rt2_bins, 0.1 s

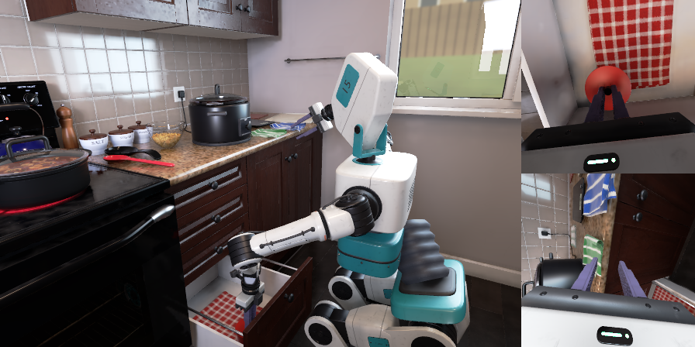R 484 -364 936, 86 -6 -51, -50 4 -86, 50. L 428 202 286, 7 0 -100, -3 -100 0, 16. Base. Camera -139 1048 1226, 48 -82 -31, -87 -50 -3

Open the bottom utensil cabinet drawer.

0 129 128 129 128 128 128 155 128 128 127 128 128 128 254 128 128 128
